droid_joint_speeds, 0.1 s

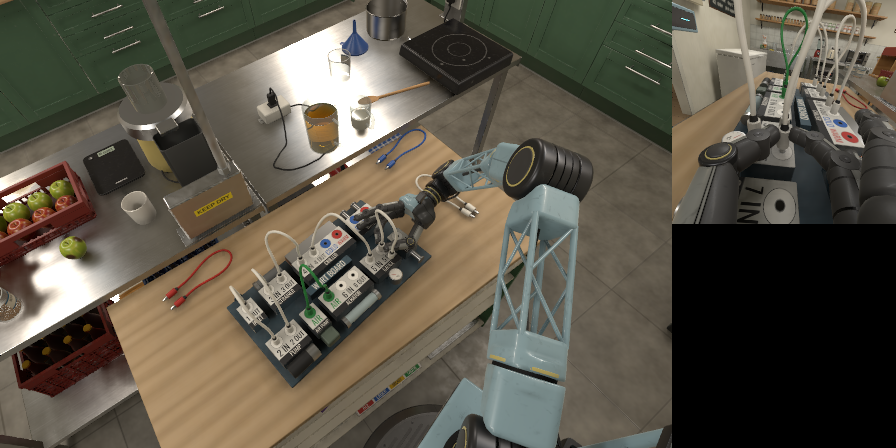R joints 69 71 22 80 29 95 -63, 530 -353 88, 13 98 -17, 99 -11 10, 9, tips 0 -17 175, 30 97 176, 0 15 177, -30 94 176. Torso joints 579. Base. Camera 194 151 1087, 40 -38 -83, -76 -65 -7

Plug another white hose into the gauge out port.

[0.00, -0.12, -0.03, 0.14, -0.04, -0.26, -0.10, 1.00, 0.000, 0.000, 0.000, 0.000, 0.000, 0.000, 0.000, 0.000, 0.000, 0.000, 0.000, 0.000, -0.002, 0.000, 0.000, 0.00]
